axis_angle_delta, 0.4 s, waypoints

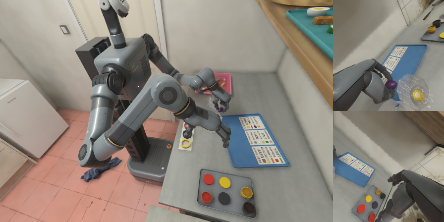R 500 -363 364, 1 0 -100, 100 8 1, 96, tips 17 -13 122, 29 106 123, 6 107 125, -18 107 121. L 571 4 146, 1 1 -100, -97 23 -1, 9, tips 16 -29 123, 25 -65 124, 6 -45 64, -14 -42 56. Base. Camera 503 -676 780, -27 67 -69, 96 25 -13

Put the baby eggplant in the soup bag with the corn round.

right position: 0.0 0.1 0.0; thumb: 0.0 0.0 0.0
left position: -2.6 -3.5 -4.4; rotation: 0.00 0.00 1.00 3.0; gripper: 0.0; thumb: 0.1 -0.7 -0.2; index: -0.1 0.7 -0.2; middle: 0.0 0.0 0.0; ring: 0.0 0.0 0.0
